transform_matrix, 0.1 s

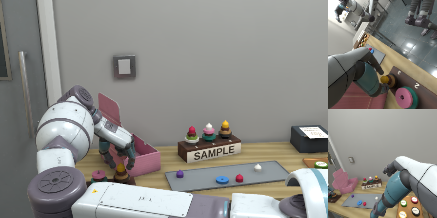R 634 -31 310, 7 78 -62, 94 15 29, 119, tips 21 -14 152, 30 130 154, 6 130 155. L 652 651 89, 31 -3 -95, 10 99 0, 19, tips 22 -30 153, 23 -84 155, 9 -55 87. Base. Camera -534 402 660, 95 9 -31, 8 -100 -2
right matrix: -0.321 0.944 0.070 0.634 0.610 0.150 0.778 -0.031 0.724 0.292 -0.625 0.310; gripper: 0.119; thumb: 0.021 -0.014 0.152; index: 0.030 0.130 0.154; middle: 0.006 0.130 0.155
left matrix: -0.945 0.100 0.311 0.652 0.095 0.995 -0.031 0.651 -0.312 0.000 -0.950 0.089; gripper: 0.019; thumb: 0.022 -0.030 0.153; index: 0.023 -0.084 0.155; middle: 0.009 -0.055 0.087
base: 0.000 0.000 0.000

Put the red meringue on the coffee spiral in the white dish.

right matrix: -0.321 0.945 0.070 0.634 0.610 0.150 0.778 -0.030 0.724 0.292 -0.625 0.310
left matrix: -0.945 0.100 0.311 0.652 0.095 0.995 -0.031 0.651 -0.312 0.000 -0.950 0.090; index: 0.022 -0.086 0.155; middle: 0.008 -0.055 0.090
